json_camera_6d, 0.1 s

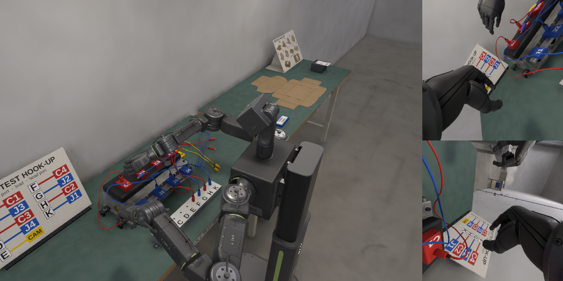R -346 124 1299, -83 30 47, -31 47 -83, 15, tips 12 20 104, 13 58 106, 6 37 62, -8 34 55, -18 32 50. L -296 297 1140, -32 75 58, 65 62 -43, 15, tips 12 -20 104, 13 -58 105, 5 -36 62, -8 -34 56, -18 -33 50. Base. Camera 1137, 1 -82 -58
{"right": {"position": [-0.346, 0.124, 1.299], "rotation": [0.471, 0.832, 0.293, -0.306, 0.466, -0.830], "gripper": 0.015, "thumb": [0.012, 0.020, 0.104], "index": [0.013, 0.058, 0.106], "middle": [0.006, 0.037, 0.062], "ring": [-0.008, 0.034, 0.055], "little": [-0.018, 0.032, 0.050]}, "left": {"position": [-0.296, 0.297, 1.140], "rotation": [0.687, -0.242, 0.685, 0.652, 0.621, -0.434], "gripper": 0.015, "thumb": [0.012, -0.020, 0.104], "index": [0.013, -0.058, 0.105], "middle": [0.005, -0.036, 0.062], "ring": [-0.008, -0.034, 0.056], "little": [-0.018, -0.033, 0.050]}, "base": [0.000, 0.000, 0.000]}

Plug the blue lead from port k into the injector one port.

{"right": {"position": [-0.346, 0.124, 1.299], "rotation": [0.470, 0.833, 0.292, -0.306, 0.464, -0.831], "gripper": 0.015, "thumb": [0.012, 0.020, 0.104], "index": [0.013, 0.058, 0.106], "middle": [0.006, 0.037, 0.062], "ring": [-0.008, 0.034, 0.055], "little": [-0.018, 0.033, 0.050]}, "left": {"position": [-0.296, 0.297, 1.141], "rotation": [0.687, -0.241, 0.686, 0.652, 0.621, -0.434], "gripper": 0.015, "thumb": [0.012, -0.020, 0.104], "index": [0.013, -0.058, 0.105], "middle": [0.005, -0.036, 0.062], "ring": [-0.008, -0.034, 0.055], "little": [-0.017, -0.033, 0.049]}, "base": [0.006, 0.039, -0.065]}
